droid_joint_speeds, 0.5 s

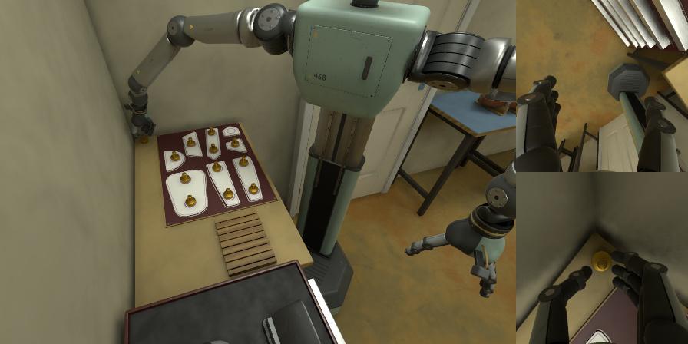R joints 43 85 -106 53 -30 11 -108, 185 -869 905, -6 -31 -95, -100 -3 8, 29, tips 0 -24 145, 23 22 146, 0 22 147, -23 23 146. L joints 127 75 -135 128 -78 2 -131, 380 380 1116, -1 0 -100, 0 -100 0, 126, tips 0 76 145, 23 -74 147, 0 -74 147, -23 -74 147. Torso joints 921. Base. Camera 866 166 1676, -64 -37 -67, -51 86 2

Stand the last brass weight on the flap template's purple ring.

[-0.02, -0.08, -0.01, -0.12, -0.01, 0.04, 0.02, 0.84, 0.000, 0.012, 0.000, 0.000, -0.009, 0.000, 0.000, -0.010, 0.000, 0.000, -0.008, 0.000, 0.00, -0.01, 0.00, -0.01, 0.00, 0.00, 0.00, 0.00, 0.000, 0.000, 0.000, 0.000, 0.000, 0.000, 0.000, 0.000, 0.000, 0.000, 0.000, 0.000, 0.000, 0.000, 0.000, 0.000]
